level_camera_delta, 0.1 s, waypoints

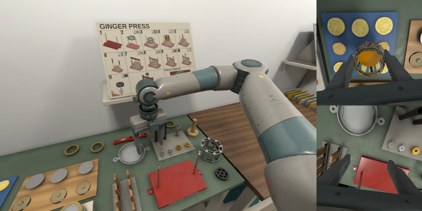R -33 445 372, 0 100 0, 88 0 47, 93. L -690 517 197, -1 100 0, 89 1 46, 68. Base. Head -20 32. Camera 603, 0 54 84, 100 0 0

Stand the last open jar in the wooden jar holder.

R500500500501500501500 L510500440500497499492 B500501500
